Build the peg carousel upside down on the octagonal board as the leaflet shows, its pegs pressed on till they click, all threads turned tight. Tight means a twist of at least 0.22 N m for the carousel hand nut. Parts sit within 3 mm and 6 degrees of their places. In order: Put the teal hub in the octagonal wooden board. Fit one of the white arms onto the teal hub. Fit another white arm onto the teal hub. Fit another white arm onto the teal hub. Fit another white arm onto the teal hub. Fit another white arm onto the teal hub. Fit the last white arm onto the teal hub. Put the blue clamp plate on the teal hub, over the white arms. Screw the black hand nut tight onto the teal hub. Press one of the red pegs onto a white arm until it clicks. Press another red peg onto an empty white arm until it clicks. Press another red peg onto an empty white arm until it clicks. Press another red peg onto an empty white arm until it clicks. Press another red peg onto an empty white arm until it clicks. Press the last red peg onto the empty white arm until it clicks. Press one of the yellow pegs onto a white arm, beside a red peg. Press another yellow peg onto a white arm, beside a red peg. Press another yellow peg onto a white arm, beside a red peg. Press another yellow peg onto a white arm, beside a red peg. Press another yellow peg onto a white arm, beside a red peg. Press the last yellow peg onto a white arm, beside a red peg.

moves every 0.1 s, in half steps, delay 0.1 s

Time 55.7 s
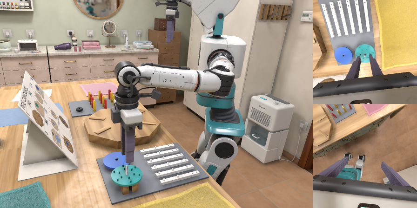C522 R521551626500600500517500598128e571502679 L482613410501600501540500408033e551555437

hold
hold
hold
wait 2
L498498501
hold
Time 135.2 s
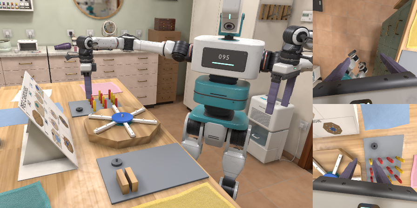C522 R415615544501600500485500599058e460554604 L616587461500600500424500435115e688541471

R439554524499516503500
R464544511499510504500
R485528501e498510494
R497514497
hold
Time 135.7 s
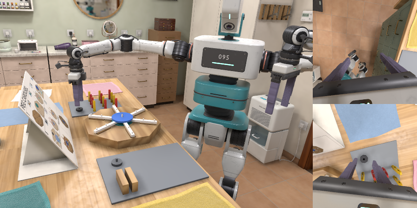C522 R402628551500600501498499600058e459554599 L616587461500600500424500435115e687541471

hold
hold
R501512497
R501526496
R499534496499500498500
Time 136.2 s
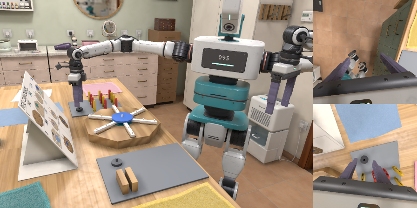C522 R402630551499600500498500600058e459555599 L616587461500600500424500435115e687541471

R499536498
R499528498
R499516498500500500460
R499506498500500500460
R500502500500500500460
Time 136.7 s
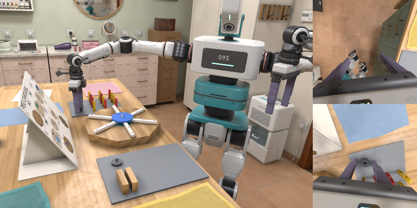C522 R401637550500600500498500600058e458555596 L616587461500600500424500435115e687541471

hold
R500500500498500501460
R500500500498500501465
R500498500
R500486500
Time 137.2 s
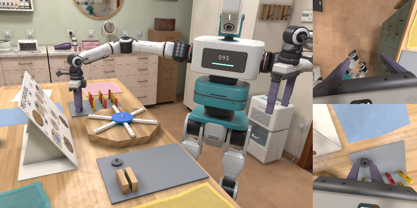C522 R402638550500600499498501600033e459555597 L616587461500600500424500435115e687541471

R505474496500498500500
R526460484502492499500
R550450469502484499500
R571452455500472500500
R583460448500464500500
